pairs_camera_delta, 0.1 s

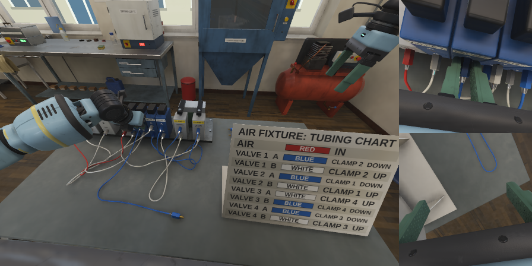R 408 -162 426, -16 66 73, 39 -64 66, 110. L -259 -29 622, 5 25 97, 100 6 -7, 15. Base. Head 5 44. Camera 1369, 0 -72 -69

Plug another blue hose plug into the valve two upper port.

R: position x=+0 y=+0 z=+0 | L: position x=+1 y=+1 z=+0 rotation rx=-0.5 ry=+0.0 rz=+0.0 grip=+12 | base forward=+0 left=+0 turn_left=+0.0 | head pan=+0.1 tilt=-0.1
